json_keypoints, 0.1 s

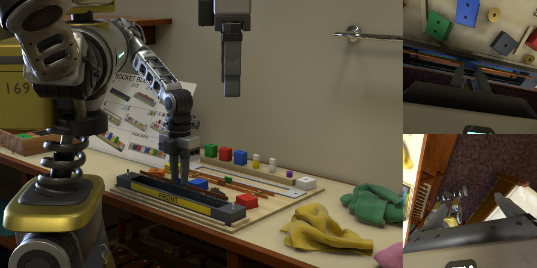R 312 -345 1229, 0 0 -100, 0 -100 0, 110. L 212 338 857, 0 0 -100, 74 -68 0, 25. Base. Camera 273 -1180 1361, 0 97 -24, 100 0 0
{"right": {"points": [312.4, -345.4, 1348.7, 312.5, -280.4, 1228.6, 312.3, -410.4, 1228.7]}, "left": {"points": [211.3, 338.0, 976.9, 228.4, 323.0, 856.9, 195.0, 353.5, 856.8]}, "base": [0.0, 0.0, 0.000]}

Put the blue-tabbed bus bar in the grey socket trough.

{"right": {"points": [312.6, -345.3, 1348.6, 312.7, -280.3, 1228.6, 312.5, -410.3, 1228.6]}, "left": {"points": [207.8, 334.2, 974.8, 222.6, 320.7, 854.8, 193.1, 347.7, 854.8]}}
